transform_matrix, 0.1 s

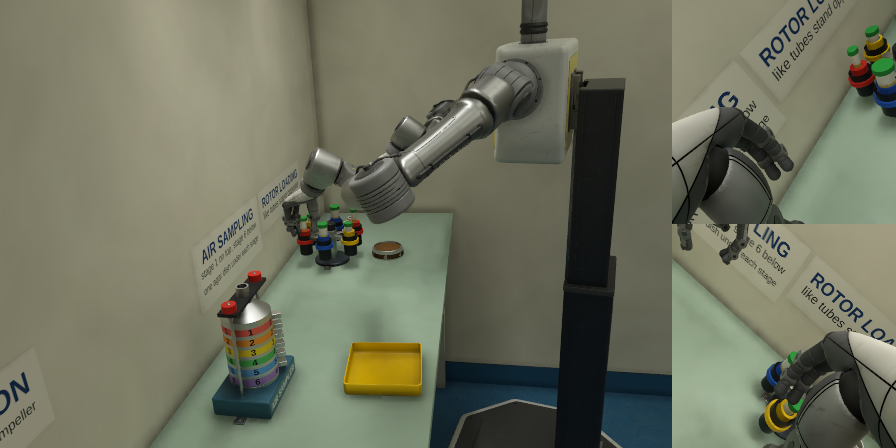R 501 -4 1063, 0 0 -100, 93 37 0, 48, tips 13 19 134, 25 83 135, 7 83 135, -11 43 71. L 600 278 1051, 0 -1 -100, -96 28 0, 49, tips 13 -18 134, 25 -83 135, 7 -84 136, -11 -43 71. Base. Camera -153 1537 1589, 43 -84 -33, -90 -44 -8
right matrix: -0.371 0.929 0.004 0.501 0.929 0.371 -0.002 -0.004 -0.003 0.003 -1.000 1.063; gripper: 0.048; thumb: 0.013 0.019 0.134; index: 0.025 0.083 0.135; middle: 0.007 0.083 0.135; ring: -0.011 0.043 0.071
left matrix: -0.277 -0.961 0.002 0.600 -0.961 0.277 -0.005 0.278 0.005 -0.003 -1.000 1.051; gripper: 0.049; thumb: 0.013 -0.018 0.134; index: 0.025 -0.083 0.135; middle: 0.007 -0.084 0.136; ring: -0.011 -0.043 0.071
base: 0.000 0.000 0.000

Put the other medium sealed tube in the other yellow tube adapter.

done
